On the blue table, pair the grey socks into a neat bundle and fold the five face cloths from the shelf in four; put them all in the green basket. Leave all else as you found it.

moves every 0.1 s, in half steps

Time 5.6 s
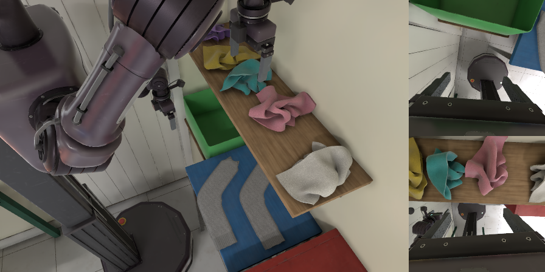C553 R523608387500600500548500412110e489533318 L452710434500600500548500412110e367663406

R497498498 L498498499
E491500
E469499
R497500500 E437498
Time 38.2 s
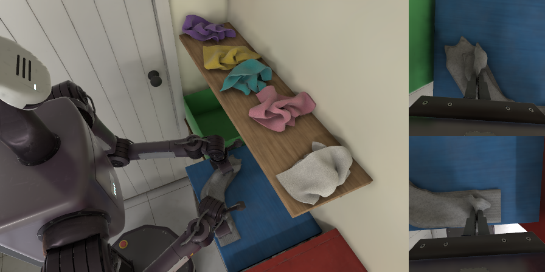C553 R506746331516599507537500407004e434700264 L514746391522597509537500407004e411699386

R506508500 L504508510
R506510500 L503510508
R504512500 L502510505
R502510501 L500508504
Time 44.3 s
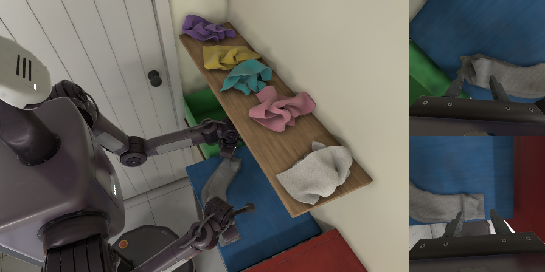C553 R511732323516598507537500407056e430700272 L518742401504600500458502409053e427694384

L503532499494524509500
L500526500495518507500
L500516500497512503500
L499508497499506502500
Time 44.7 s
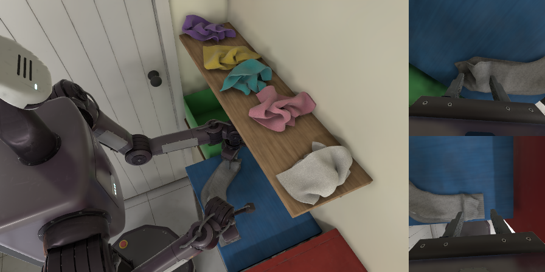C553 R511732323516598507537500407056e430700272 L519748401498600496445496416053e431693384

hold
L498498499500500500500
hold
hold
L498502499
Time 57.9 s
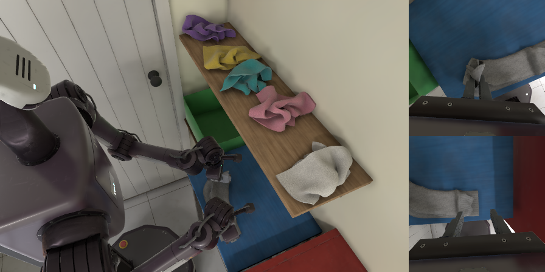C553 R511732323516598507537500407056e430700272 L506733376519598507481510402008e415697392

L494514472503488486500
L491516473501490492500
L491520475499492497500
L493524475498492499500
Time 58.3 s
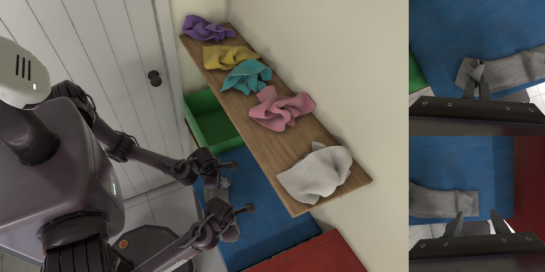C553 R511732323516598507537500407056e430700272 L505737370524597509489512401008e413698391

L493526475498492499500
L492528477498494499500
L492528482498494499500
L494522487499494497500
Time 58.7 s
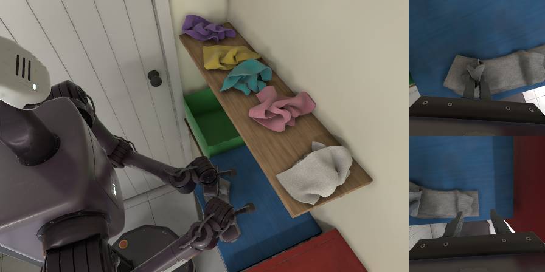C553 R511732323516598507537500407056e430700272 L503743365524597509494511401008e411699386

L497516492
L498508495
hold
hold
hold
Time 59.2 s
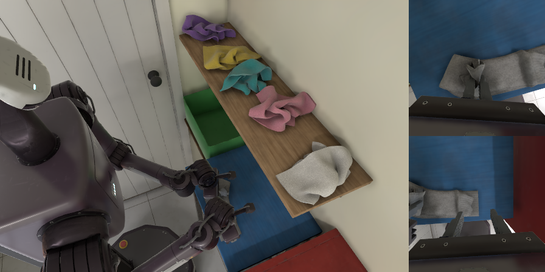C553 R511732323516598507537500407056e430700272 L503745365524597509495511401008e410700383

L498504495
L498508488500498500500
L499510487
L498508488
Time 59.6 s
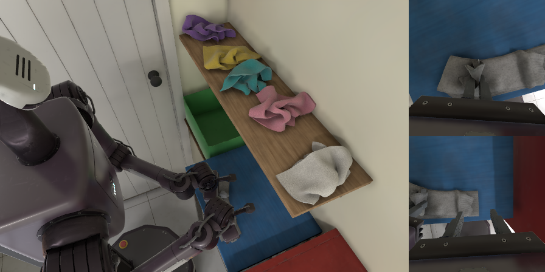C553 R511732323516598507537500407056e430700272 L503747362524597509495511401008e410700382

L497506492
hold
hold
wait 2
L498498499500500500532
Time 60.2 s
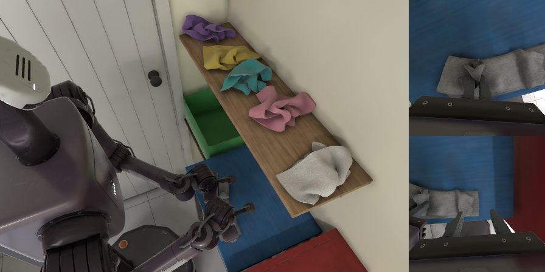C553 R511732323516598507537500407056e430700272 L503747362524597509495511401008e410700381

hold
hold
hold
hold
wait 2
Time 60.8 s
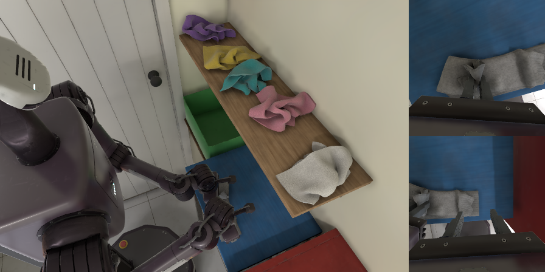C553 R511732323516598507537500407056e430700272 L503747362524597509495511401017e410700381

hold
hold
hold
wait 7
L499498502e496502505
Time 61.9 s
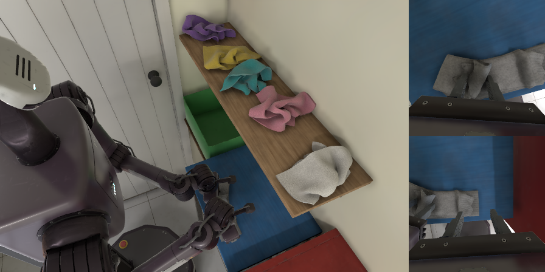C553 R511732323516598507537500407056e430700272 L503747362524597509495511401040e410700381

Le492502514
L497500501e490502515
Le490500513
Le489500511
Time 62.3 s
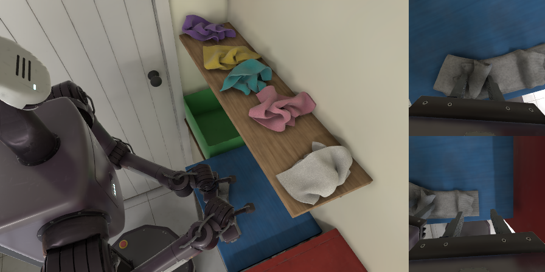C553 R511732323516598507537500407056e430700272 L503748362524597509495511401040e408700385

L498498499e491500512
L499486497e496500511
L498468495
L498454499498498499500
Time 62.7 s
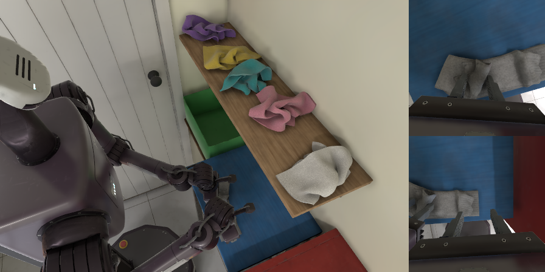C553 R511732323516598507537500407056e430700272 L503744361524597509495511401040e408699388

R499500502 L497444503499494497500
R500506506 L494440521498488495500
R502514512498502499500 L489444543497482492500
R502518512497502501500 L486456557497478492500
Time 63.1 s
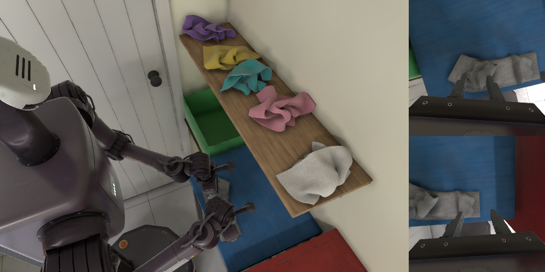C553 R512734325516598506537500407056e431700271 L502732366527596510505509401040e408698394

R502518512 L483472560496478494500
R502516512 L482482562496480494500
R503514510499500502500 L481490559496482494500
R501514509 L480492561495482496500
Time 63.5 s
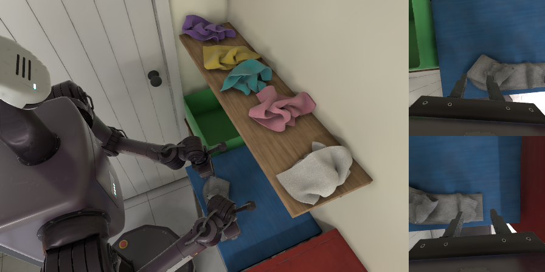C553 R512738327515599505536499407056e434700271 L499728380530595511520505402040e400698397

R501514509499500502500 L479494565495482496500
R502514505499500502500 L479496563497482497500
R502512505 L479496558497484497500
R500508504 L481498546497488497500
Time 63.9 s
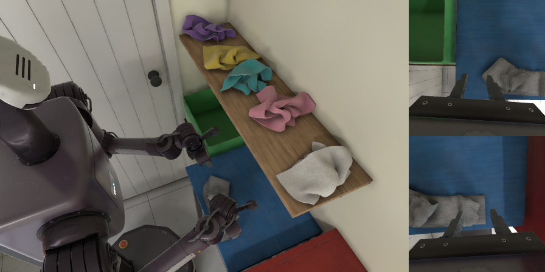C553 R513741329514599505536499407056e436700271 L494727393531594511533501406040e393699394

R499506502499500502500 L486498531499492497500
L493498517
hold
L498500499
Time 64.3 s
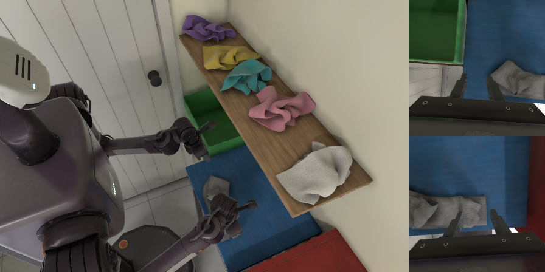C553 R513742329513599504536499407056e437701272 L493727398532594512536499407040e391699392

hold
hold
hold
R496504499500500500490
R496512499
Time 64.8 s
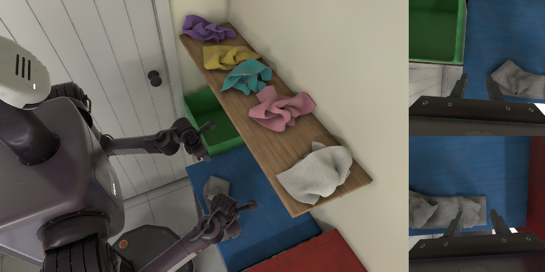C553 R513742329513599504536499407056e437701272 L493727398532594512536500407040e391699392

R496518500
R495522502503498499500
R495522502
R496520500
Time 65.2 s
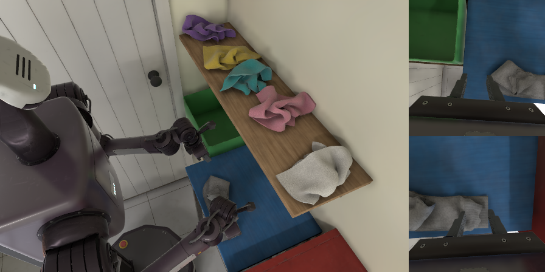C553 R512747330513599505537500407046e437700270 L493727398532594512536500407040e391699392

R496514500
R496510500
hold
hold
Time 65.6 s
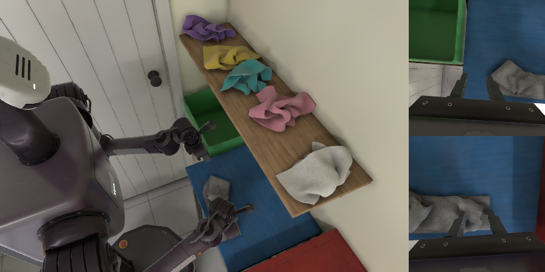C553 R512749330513599505537500407046e437700269 L493727398532594512536500407040e391699392

hold
hold
R501504498
hold
hold
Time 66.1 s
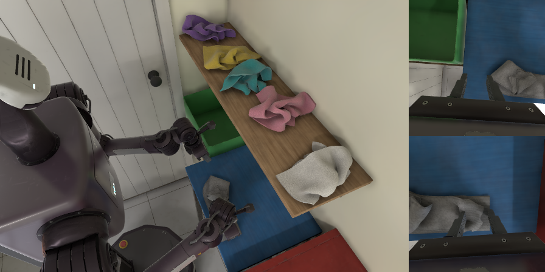C553 R512750330513599506537500407046e437700269 L493727398532594512536500407040e391699392

R498502499
hold
R500504500
hold
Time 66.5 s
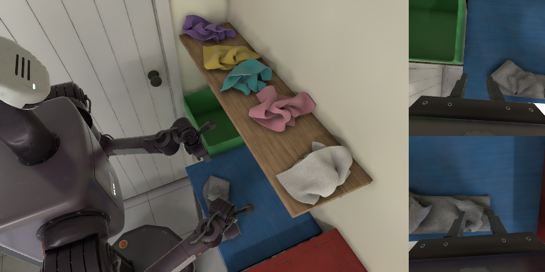C553 R512750330513599506537500407046e437700269 L493727398532594512536500407040e391699392

hold
hold
R498502499500500500460
R498502499500500500460
R499502497500500500460
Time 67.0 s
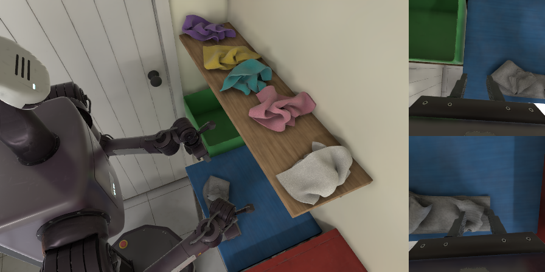C553 R512750330513599506537501407038e437700269 L493727398532594512536500407040e391699392

hold
R499502497498500499490
R498502499498500499492
R498504499500500500495
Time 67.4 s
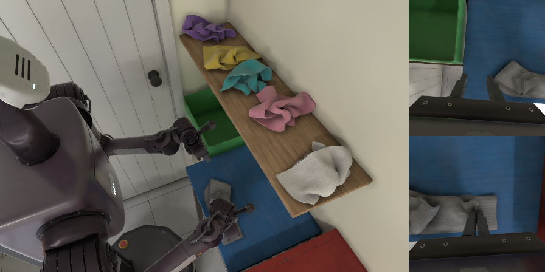C553 R512750330513599505537500407005e437700269 L493727398532594512536500407040e391699392

hold
R498504499
hold
hold
hold
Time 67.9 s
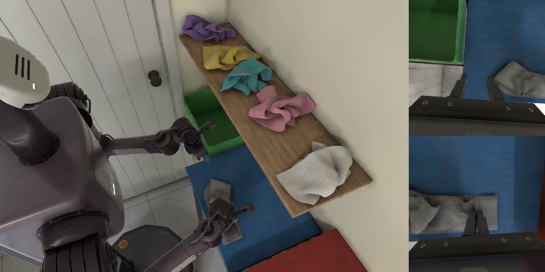C553 R512750330513599506537501407003e437700269 L493727398532594512536500407040e391699392

hold
R499506497
hold
R499504497
hold
hold
R499506497
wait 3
R499504497
hold
hold
R500498496
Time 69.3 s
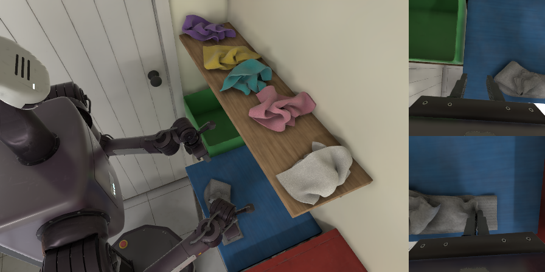C553 R512750330513599506537501407003e437700269 L493727398532594512536500407040e391699392

R500496494
R500494494
R500490496
R499492497
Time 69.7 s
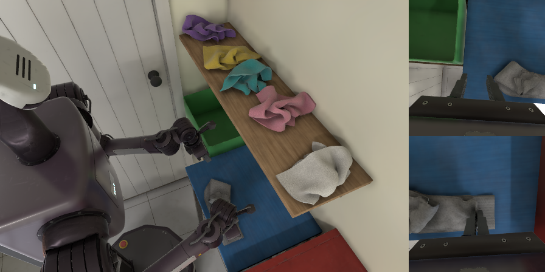C553 R513749329513599506537501407003e436700269 L493727398532594512536500407040e391699392

hold
hold
R498500499500500500540
R499500497501500503540
R499500497500500504540
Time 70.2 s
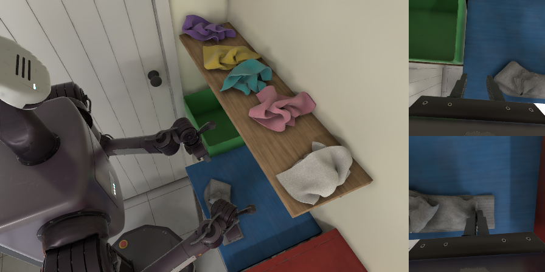C553 R513749329511599506537502407003e436700270 L493727398532594512536500407040e391699392

R499498497500500504540
R499498497501502503540
R499500497501502503540
R499500497500500504532
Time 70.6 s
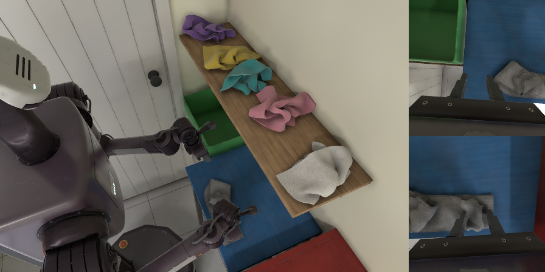C553 R513749328508599506536503407048e435700273 L493727398532594512536500407040e391699392

R499498497
R498498499501500503500
hold
hold
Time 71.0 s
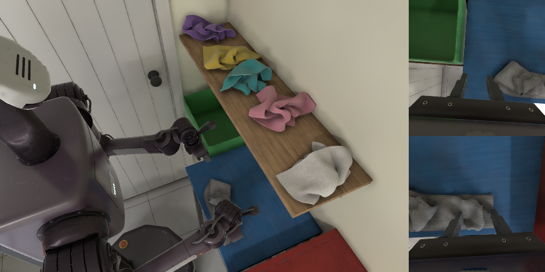C553 R513749328507600507537504407058e434700275 L493727398532594512536500407040e391699392

R499500497
R498504499
R498508499
R500508500
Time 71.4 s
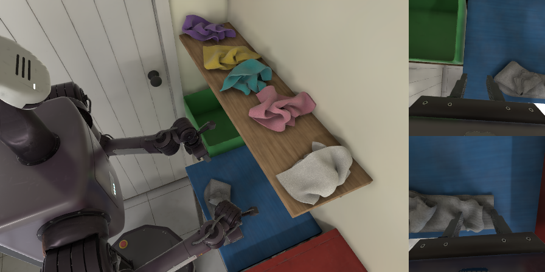C553 R513750328507600507537504407058e435700275 L493727398532594512536500407040e391699392

R500508500
R500508500
hold
hold
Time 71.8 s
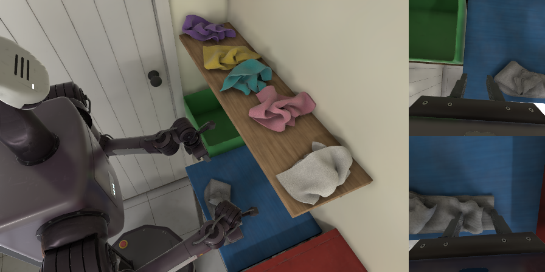C553 R513751329507600507537504407058e435700274 L493727398532594512536500407040e391699392

R498506499
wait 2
R498506499500500500460
R498506499500500500460
R498506499503500499460
hold
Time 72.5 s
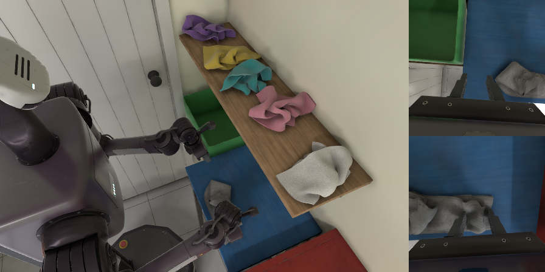C553 R513751329507599508537504407037e435700274 L493727398532594512536500407040e391699392

R499506497500500500460
R499506497499500502490
R497508497500500500491
R498508495498500499495
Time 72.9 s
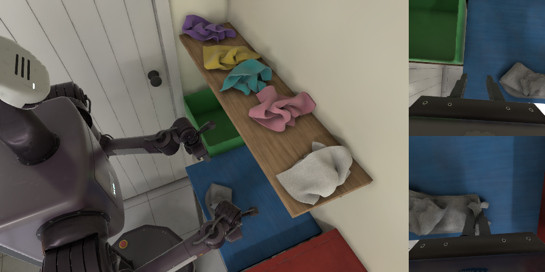C553 R513751329507599508537505407007e435700275 L493727398532594512536500407040e391699392

hold
R499508497500500500494
R498508499500500500492
hold
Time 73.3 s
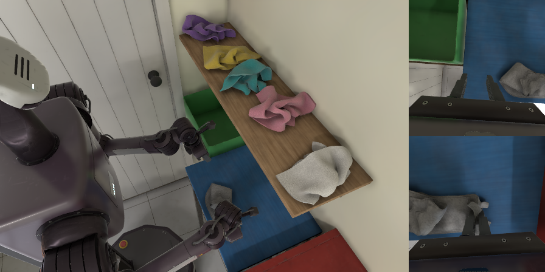C553 R513751329507599507537504407008e435700274 L493727398532594512536500407040e391699392

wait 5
R496510499
hold
hold
R497508497
hold
hold
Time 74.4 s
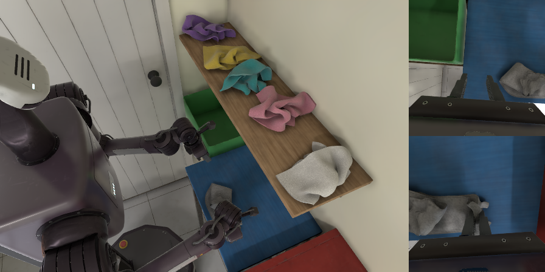C553 R513751329507599507537504407008e435701274 L493727398532594512536500407040e391699392

hold
R498494499501500498500
R497488501500500496500
R497478507499500493500
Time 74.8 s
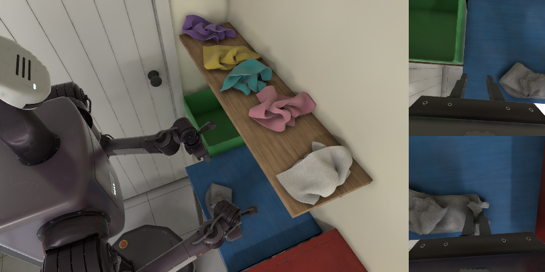C553 R513749329509599507536503407008e435701273 L493727398532594512536500407040e391699392

R496466511499500491500
R495462513499500491500
R494466515499500491500
R494468519501500492500
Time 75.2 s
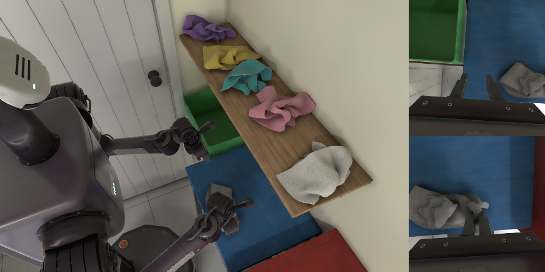C553 R512742332516598506537500407008e437700269 L493727398532594512536500407040e391699392

R494468526503500493500
R491468529503500493500
R490470530503500493500
R489478532503500493500
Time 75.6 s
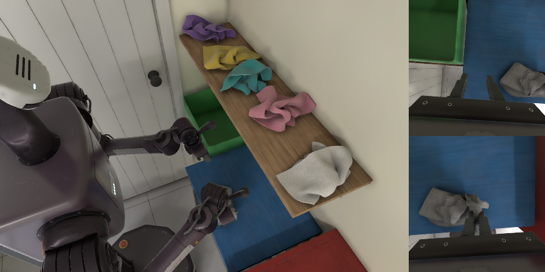C553 R510735339522597508536500407008e440700268 L493727398532594512536500407040e391699392

R489482534503500493500
R488488536502500494500
R488496536503502497500
R488504536503504499500
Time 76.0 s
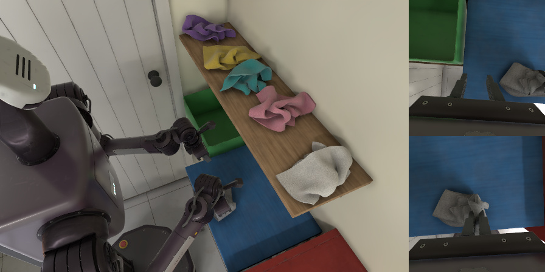C553 R508734347525596510535500406008e446700267 L493727398532594512536500407040e391699392

R489508539502504501500
R490510537502504501500
R488512536502504501500
R489514532
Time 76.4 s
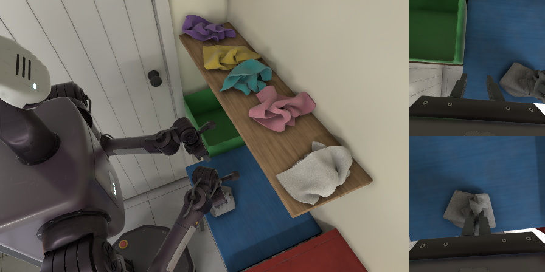C553 R506736355525596510532501405008e451700271 L493727398532594512536500407040e391699392

R490516530502504501500
R491520527501504503500
R492526525500502504500
R493526523501502503500
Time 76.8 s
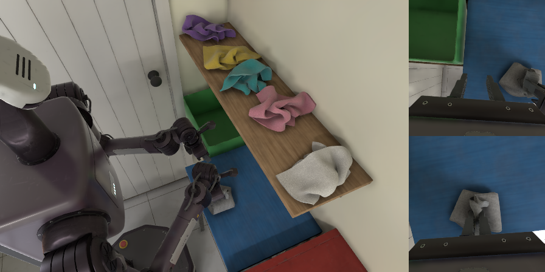C553 R505742362523597509530502405008e453699275 L493727398532594512536500407040e391699392

R493526519499502502500
R496522511499502502500
R495514507
R497506503
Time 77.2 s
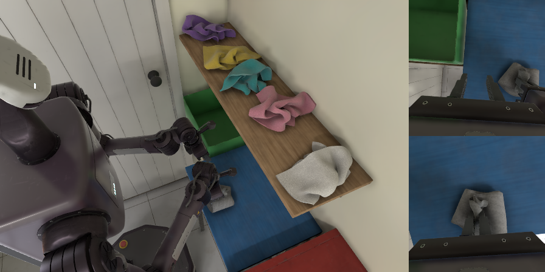C553 R504746364522597509529502404008e455699277 L493727398532594512536500407040e391699392

hold
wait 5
R497502503
R493506506
R493506508500502500500
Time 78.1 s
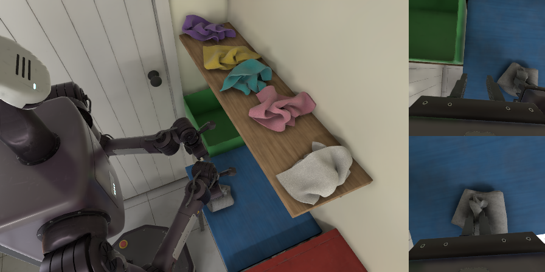C553 R503746365522597509529502404008e455699277 L493727398532594512536500407040e391699392

R493504508
R496504505
R497502501
hold
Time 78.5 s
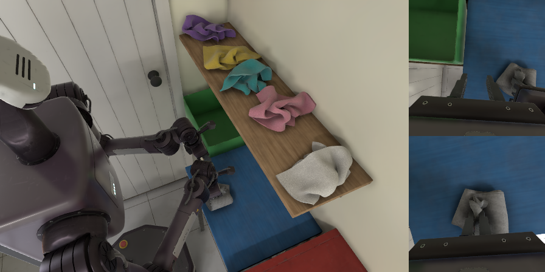C553 R502747366522597508528502404008e456699278 L493727398532594512536500407040e391699392

hold
R498502499502500501532
hold
hold
hold
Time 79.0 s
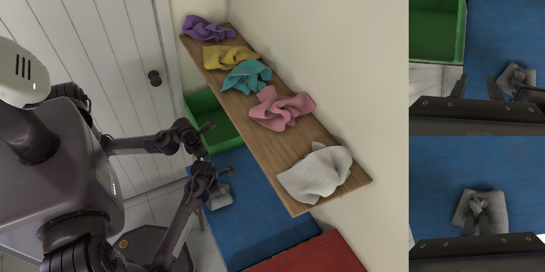C553 R502747366522597509528502404009e455699278 L493727398532594512536500407040e391699392

hold
hold
hold
hold
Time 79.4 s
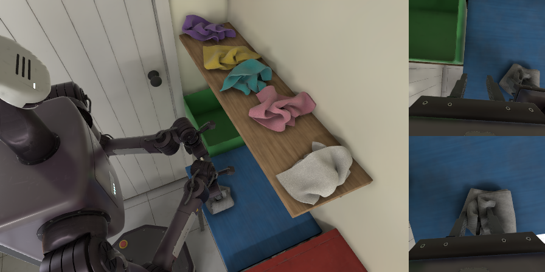C553 R502747367522597509528502404040e455699278 L493727398532594512536500407040e391699392

hold
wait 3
R499484497
R496466499
R494454498501498498500
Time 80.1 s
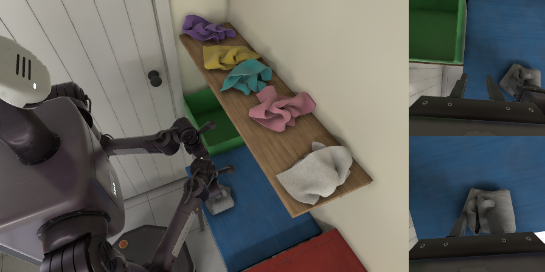C553 R502744367522597509528502404040e455699279 L493727398532594512536500407040e391699392

R496448494
R503452475500496496500
R513458456499492493500
R521466437499490493500
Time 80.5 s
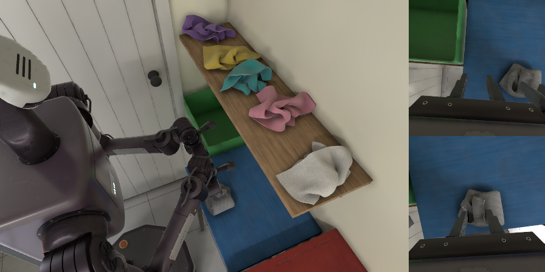C553 R503734362525596510532501405040e454699275 L493727398532594512536500407040e391699392

R524472430500492494500
R524480428500494494500
R523486432500496494500
R521488435500498496500
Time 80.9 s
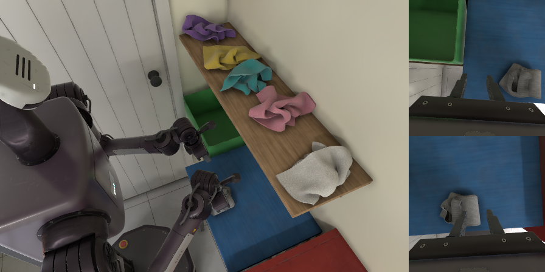C553 R508729347529595512537500407040e448700265 L493727398532594512536500407040e391699392

R521490437
R521492437501500498500
R521492437501500496500
R519494441
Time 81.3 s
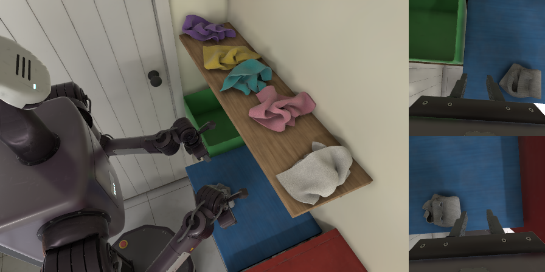C553 R513727333531594513537500407040e438700262 L493727398532594512536500407040e391699392

R516496448
R514498460499500497500
R509498473
R504498484
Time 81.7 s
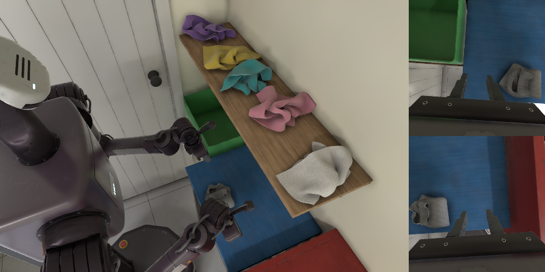C553 R517727324532594512537500407040e433699262 L493727398532594512536500407040e391699392

hold
hold
hold
R500490500501500496500 L501500486500498500540
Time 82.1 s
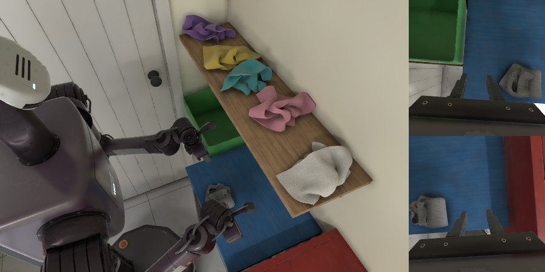C553 R517726323532594512537499407040e432699262 L493727398532594512537500407040e391699392

R502482501503500493500 L506500470500498500540
R503472499504502489500 L511500455499500502540
R505462498507502488500 L517504442499500504540
R510458497507500488500 L518506438499500504540
